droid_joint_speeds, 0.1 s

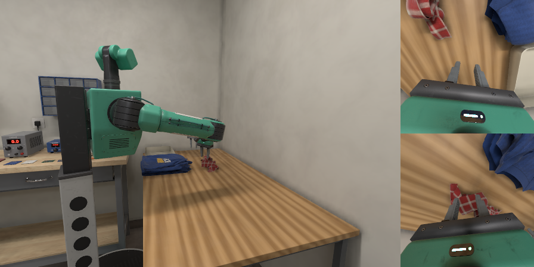R joints 78 8 -89 73 -103 79 42, 655 64 112, 7 11 -99, -39 92 7, 40. L joints 86 38 -100 63 92 -78 -105, 736 354 117, 0 1 -100, -78 63 1, 35. Torso joints 676. Base. Camera -98 -1018 477, 54 83 -15, 84 -55 1

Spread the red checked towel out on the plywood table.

[0.00, -0.09, -0.01, -0.09, 0.01, -0.12, -0.64, 0.64, -0.03, -0.12, 0.02, -0.06, -0.01, 0.00, 0.33, 0.68, 0.000, 0.000, 0.000, 0.00]
